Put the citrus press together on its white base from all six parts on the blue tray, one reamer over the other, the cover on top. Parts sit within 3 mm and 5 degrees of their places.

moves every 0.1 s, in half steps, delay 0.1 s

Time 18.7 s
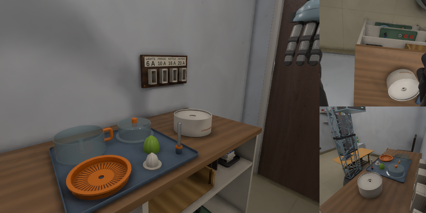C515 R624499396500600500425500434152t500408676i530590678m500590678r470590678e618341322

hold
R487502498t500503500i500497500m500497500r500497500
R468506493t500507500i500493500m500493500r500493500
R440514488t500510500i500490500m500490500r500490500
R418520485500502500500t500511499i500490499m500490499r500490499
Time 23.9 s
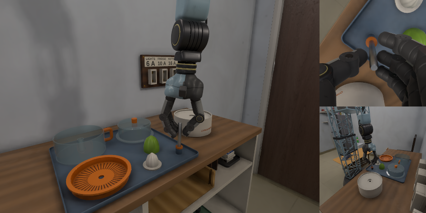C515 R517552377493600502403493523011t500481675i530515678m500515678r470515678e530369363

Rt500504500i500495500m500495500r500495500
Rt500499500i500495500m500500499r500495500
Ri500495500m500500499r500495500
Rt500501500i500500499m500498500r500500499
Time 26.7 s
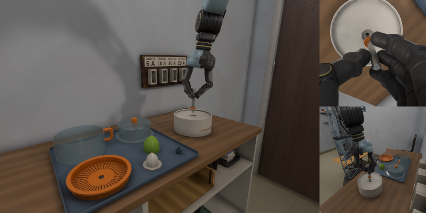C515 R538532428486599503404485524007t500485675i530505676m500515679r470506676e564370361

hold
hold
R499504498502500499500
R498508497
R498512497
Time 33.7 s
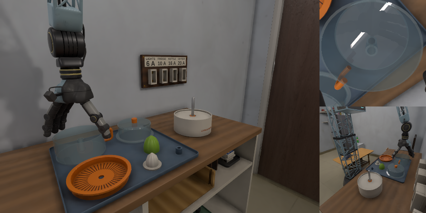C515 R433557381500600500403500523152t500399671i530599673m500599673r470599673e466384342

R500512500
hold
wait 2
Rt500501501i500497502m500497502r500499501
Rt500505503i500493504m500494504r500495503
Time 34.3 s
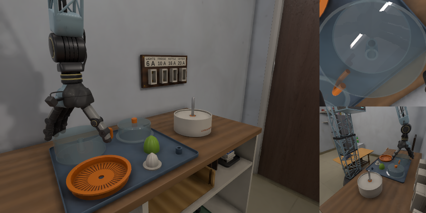C515 R433559381500600500403500523152t500399671i530599673m500599673r470599673e466386342

Rt500508505i500490505m500491505r500492505
Rt500511505i500489504m500489504r500490505
Rt500510503i500489502m500488502r500490503
Rt500502501i500493501m500493501r500490502
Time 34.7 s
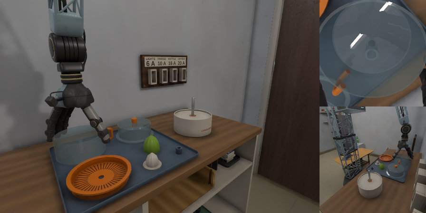C515 R433559381500600500403500523152t500407675i530588678m500589678r470591677e466386342

Rt500493497i500495500m500501500r500494500
Ri500501500m500498501r500501500
Rt500501500i500498500m500495501r500500501
Rt500508503i500496501m500491502r500497501
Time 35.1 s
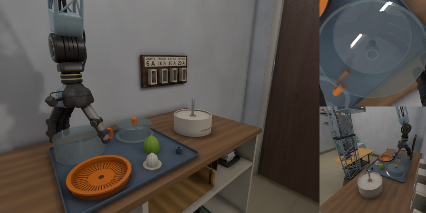C515 R433559381500600500403500523152t500403673i530583678m500586678r470585678e466386342

Rt500512505i500493502m500491502r500493502
Rt500509504
R500488500t500513506i500491501m500487502r500492501
R500466500m500486502
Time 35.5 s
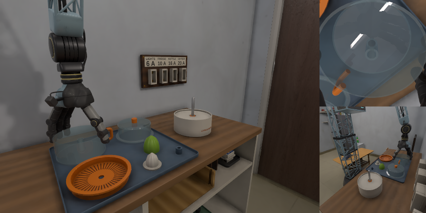C515 R433557381500600500403500523152t500406675i530579679m500584678r470578680e466385342

R503438501
R506416503r500496500
R523410512
R551414524
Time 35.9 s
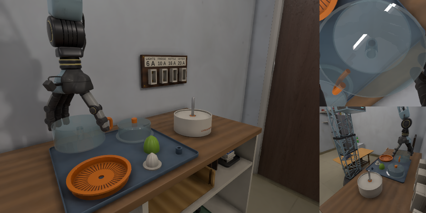C515 R434543381500600500403500523152t500405675i530579678m500583677r470578679e469371342

R578426536
R591436542
R597448546
R598456547
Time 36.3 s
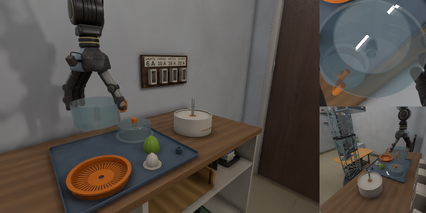C515 R452530389500600500403500523152t500405675i530579678m500583677r470578679e482358346

R600462546e573464523
R601464548
R603468547
R602472550
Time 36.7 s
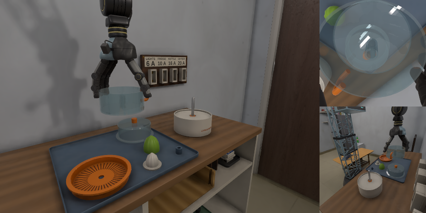C515 R472523399500600500403500523152t500405675i530579678m500583677r470578679e498352351

R605474551
R607476550t500513505
R607478550
R605480551
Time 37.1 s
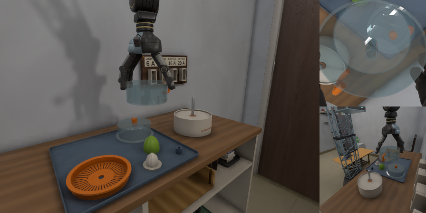C515 R494518409500600500403500523152t500405675i530579678m500583677r470578679e515349355

R605482551
R605486551
R606490548
R606492548
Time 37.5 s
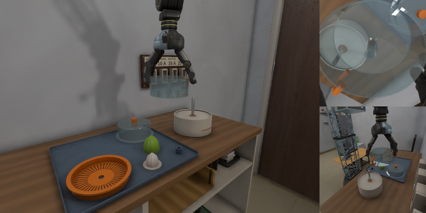C515 R518515420500600499403500523152t500405675i530579678m500583677r470578679e532350358

R599498545
R587504540502500499500
R565512530t500511505m500487503r500495501
R542516522
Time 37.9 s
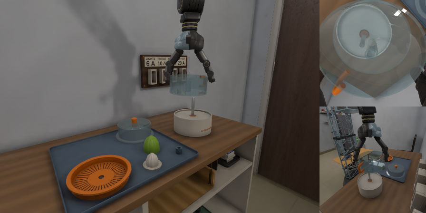C515 R533516427500600500403500523152t500405675i530579678m500583677r470578679e544354359

R522518510
hold
hold
hold
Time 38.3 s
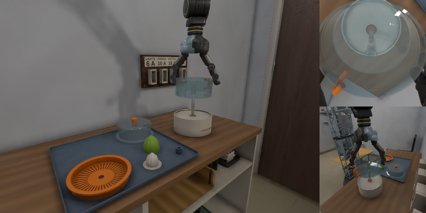C515 R536519429500600500403500523152t500404674i530579678m500583677r470578679e546357360

hold
R500506500497500499500
R502514499
R501520497497500499500
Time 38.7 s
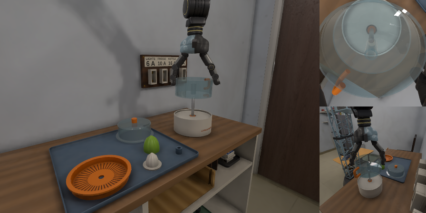C515 R536520429501600499403501523152t500404674i530579678m500583677r470578679e546358360

R499520498
R499520498
R500522500
R500534500
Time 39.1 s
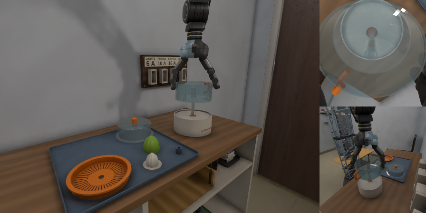C515 R536524428501600498403501523152t500404674i530579678m500583677r470578679e545362361

R500546500
R500554500
R500552500
R500542500
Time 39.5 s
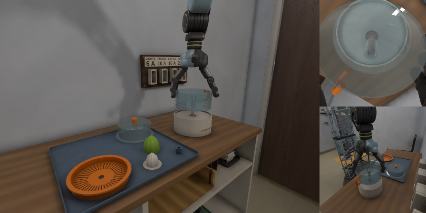C515 R536536428501600498403501523152t500404674i530579678m500583677r470578679e545371363

R499532498
R500516500
hold
hold
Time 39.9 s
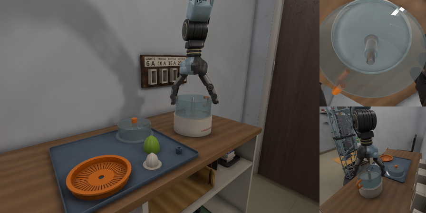C515 R536539428501600498403501523152t500404674i530579678m500583677r470578679e545375364

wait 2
R499500498
R499502498
R499504498
R500508500
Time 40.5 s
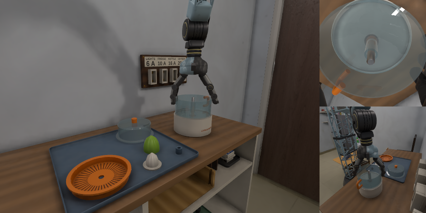C515 R536540428501600498403501523152t500404674i530579678m500583677r470578679e545375364

R502510499
R502512499
R501510497m500486503r500494501
R500510496
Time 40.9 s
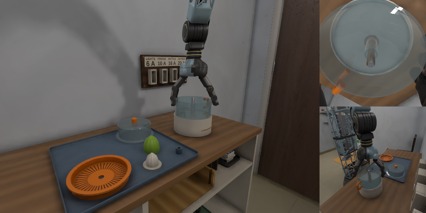C515 R536541429501600498403501523152t500404674i530579678m500583677r470578679e545377364

Rt500511504
R500504500500500500500
R500500500
hold
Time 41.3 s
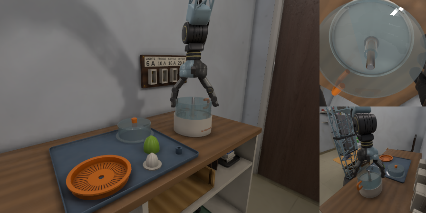C515 R536542428501600498403502523152t500404674i530578678m500582677r470577679e544378364

hold
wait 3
Rt500507503i500496501m500492502r500497501
R500498500t500501500i500499500m500499500r500499500
Rt500499500i500501500m500501500r500501500
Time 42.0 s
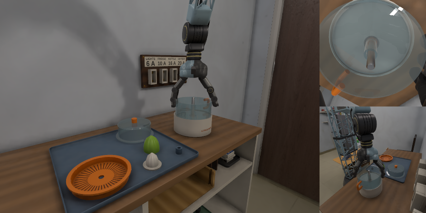C515 R536542428501600498403501523152t500404673i530578678m500582677r470577679e545378364

hold
Rt500499500i500501500m500501500r500501500
R500494500i500501500m500501500r500501500
R500478500t500497498i500504500m500504500r500504500
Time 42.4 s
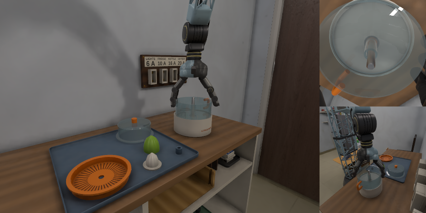C515 R536542428501600498403501523152t500402673i530580678m500584677r470579679e545377364

R498460497t500495497i500506501m500507500r500507501
R490452490t500493495i500514497m500512497r500515497
R477456476t500492494i500516494m500512495r500517494
R457470453t500496497m500508496
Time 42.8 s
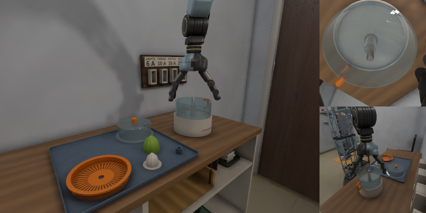C515 R534533426501600498403501523152t500396669i530593676m500596675r470593677e544369363

R438484432t500499499
R426498418t500501501
R422506416t500503502
R424514415t500503502
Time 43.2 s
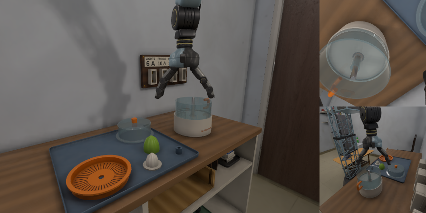C515 R520532411501600499403501523152t500395668i530600672m500599673r470599673e533360361

R425516416t500503502
R425518416
R425522416500500500500
R426524418
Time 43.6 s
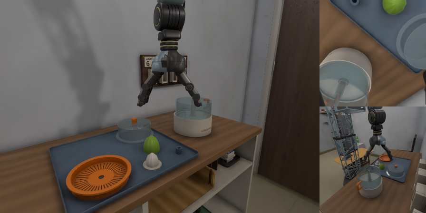C515 R503537392501600499403501524152t500398670i530600672m500599673r470599673e518358359

R426526418
R426526418
R426528415
R427530417501500502500
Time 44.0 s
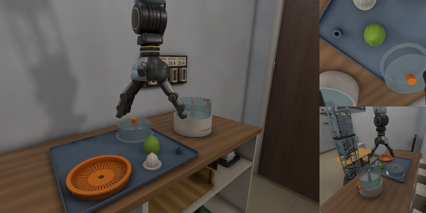C515 R490541378501600499403501524152t500398670i530600672m500599673r470599673e501359355

R427532420
R428534422
R429536421
R429540421
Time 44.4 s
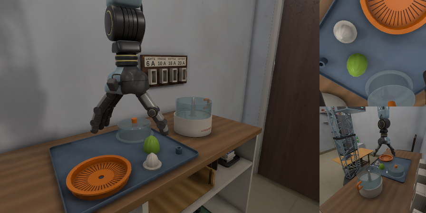C515 R475548362500600499403500524152t500398670i530600672m500599673r470599673e483365349

R432540426
R442540434
R451538447
R468534465
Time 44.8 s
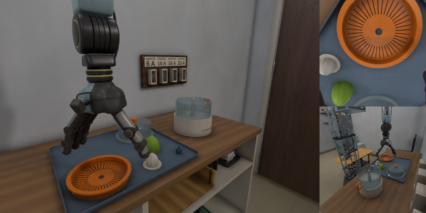C515 R463556348500600500403500524152t500398670i530600672m500599673r470599673e468372341

R482528480
R493518492
hold
R500500500
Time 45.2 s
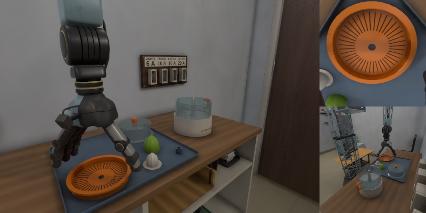C515 R461561346500600500403500524152t500398670i530600672m500599673r470599673e465376340

hold
hold
R500514504
R501530506
R503536505
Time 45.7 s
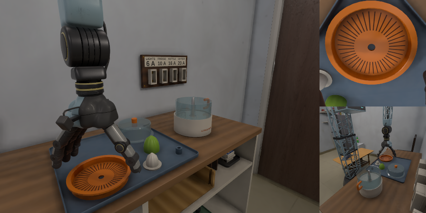C515 R461563346500600499403500524152t500398670i530600672m500599673r470599673e465379341

R501528502
R500514500
hold
R500500500
